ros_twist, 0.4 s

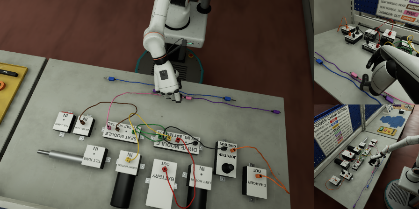R 538 93 926, -8 42 -90, 98 19 0, 11, tips 24 43 154, 25 90 157, 9 62 105, -14 58 94, -30 56 84. Base. Camera 968 47 1790, -37 -6 -93, -18 98 1

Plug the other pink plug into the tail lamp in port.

twist: {linear: {x: -0.017, y: 0.024, z: -0.063}, angular: {x: -0.01, y: 0.00, z: 0.00}}
gripper: {position: 0.011}
thumb: {thumb_x: 0.000, thumb_y: 0.000, thumb_z: 0.000}
index: {index_x: 0.000, index_y: 0.000, index_z: 0.000}
middle: {middle_x: 0.000, middle_y: 0.000, middle_z: 0.000}
ring: {ring_x: 0.000, ring_y: 0.000, ring_z: 0.000}
little: {little_x: 0.000, little_y: 0.000, little_z: 0.000}
cmd_vel: {linear: {x: 0.000, y: 0.000}, angular: {z: 0.000}}
